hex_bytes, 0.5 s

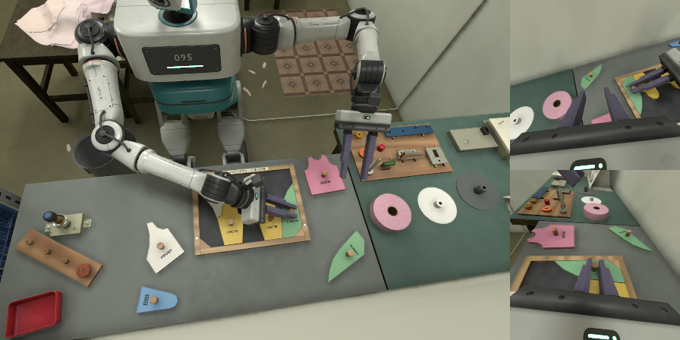R 151 772 256, 82 57 -3, -4 0 -100, 16. L 301 647 322, -4 65 -76, -100 0 5, 45. Base. Camera 805, 5 89 45, 100 -5 0

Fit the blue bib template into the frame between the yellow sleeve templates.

8127FE7F2800800800A5B800800800800800800A5B800800800
